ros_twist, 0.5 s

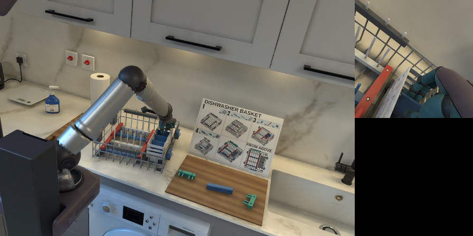R 654 -154 86, 8 1 -100, 99 12 8, 15, tips 15 32 124, 24 62 125, 6 62 125, -10 40 61, -21 39 55. Base. Camera -633 -571 900, 85 23 -47, 33 -94 13

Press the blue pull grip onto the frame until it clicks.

twist: {linear: {x: -0.032, y: -0.057, z: 0.104}, angular: {x: 0.00, y: 0.01, z: 0.00}}
gripper: {position: 0.030}
thumb: {thumb_x: 0.001, thumb_y: -0.016, thumb_z: 0.000}
index: {index_x: 0.000, index_y: 0.014, index_z: 0.000}
middle: {middle_x: 0.000, middle_y: 0.014, middle_z: 0.000}
ring: {ring_x: 0.000, ring_y: 0.000, ring_z: 0.005}
little: {little_x: -0.001, little_y: 0.000, little_z: 0.003}
cmd_vel: {linear: {x: 0.000, y: 0.000}, angular: {z: 0.000}}
